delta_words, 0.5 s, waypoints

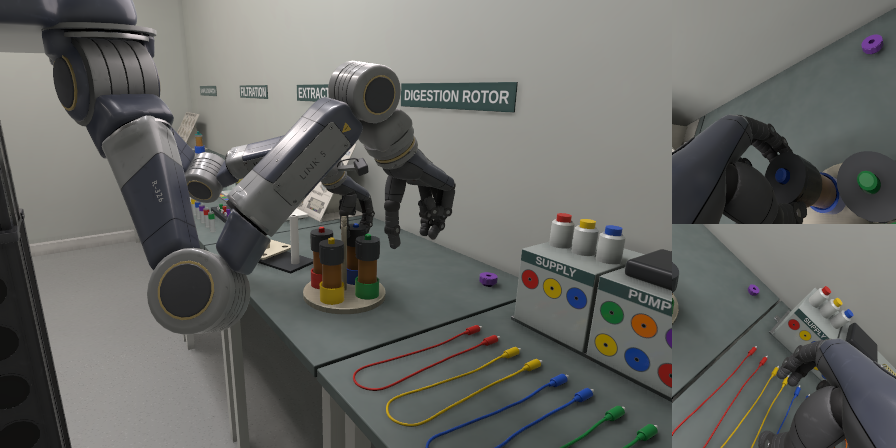R 113 213 654, 0 100 0, 78 0 62, 57, tips 15 10 124, 24 83 125, 6 83 125, -10 40 66, -21 39 60. L 43 323 1025, 0 100 0, -67 0 -74, 44, tips 15 -17 124, 24 -76 125, 6 -75 125, -10 -41 61, -21 -40 55. Base. Camera 1245, 0 29 96, 100 1 0

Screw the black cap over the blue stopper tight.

R right 0 close 1t500500500i501500500m500500500r500500500l500500500 L right 1 down 9 cw 34 close 14t501489498i499506499m500505499r500499496l500499497 B500500500
